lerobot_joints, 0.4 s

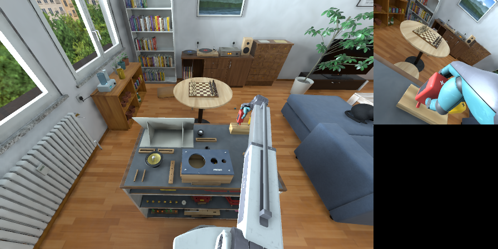R joints 20 90 277 17 -57 -22, 872 -236 201, 1 8 -100, 100 -4 0, 37, tips 15 18 123, 23 70 123, 6 71 123, -8 29 64, -17 31 56. Torso joints 694. Base. Camera 37 172 879, 73 2 -69, 2 -100 0
{"j1.pos": 20.4, "j2.pos": 90.4, "j3.pos": 276.8, "j4.pos": 17.4, "j5.pos": -56.8, "j6.pos": -21.8, "grip.pos": 40, "thumb_x.pos": 15.1, "thumb_y.pos": 18.1, "thumb_z.pos": 122.6, "index_x.pos": 23.5, "index_y.pos": 70.0, "index_z.pos": 123.0, "middle_x.pos": 5.5, "middle_y.pos": 71.2, "middle_z.pos": 123.2, "ring_x.pos": -7.8, "ring_y.pos": 29.1, "ring_z.pos": 63.8, "little_x.pos": -17.5, "little_y.pos": 31.3, "little_z.pos": 56.4, "t1.pos": 694.0, "forward.pos": 0.0, "left.pos": 0.0, "turn_left.pos": 0.0}

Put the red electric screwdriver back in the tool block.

{"j1.pos": 20.4, "j2.pos": 90.7, "j3.pos": 276.5, "j4.pos": 17.4, "j5.pos": -57.1, "j6.pos": -21.7, "grip.pos": 43, "thumb_x.pos": 15.1, "thumb_y.pos": 17.4, "thumb_z.pos": 122.5, "index_x.pos": 23.6, "index_y.pos": 72.4, "index_z.pos": 123.1, "middle_x.pos": 5.5, "middle_y.pos": 73.2, "middle_z.pos": 122.9, "ring_x.pos": -7.7, "ring_y.pos": 29.1, "ring_z.pos": 63.3, "little_x.pos": -16.5, "little_y.pos": 31.3, "little_z.pos": 57.6, "t1.pos": 694.1, "forward.pos": 0.1, "left.pos": 0.0, "turn_left.pos": 0.0}
